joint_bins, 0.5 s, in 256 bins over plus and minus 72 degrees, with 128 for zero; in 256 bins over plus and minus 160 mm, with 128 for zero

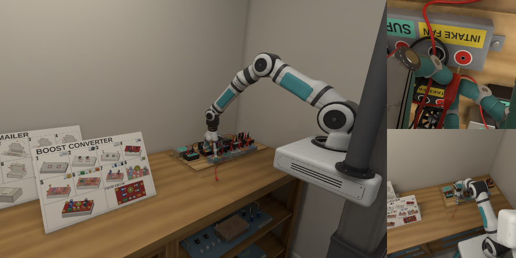R joints -4 55 83 -18 38 -22, 698 1 72, 10 -19 -98, 77 64 -4, 10, tips 0 -12 133, 101 -33 138, 8 11 132, -8 11 132, -106 -35 135. Torso joints 814. Base. Camera -201 865 570, 76 -59 -28, -61 -79 4

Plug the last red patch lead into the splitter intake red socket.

128 128 128 128 128 128 12 128 128 128 128 128 128 128 128 128 128 128 128 128 128 128 128 128 128 128
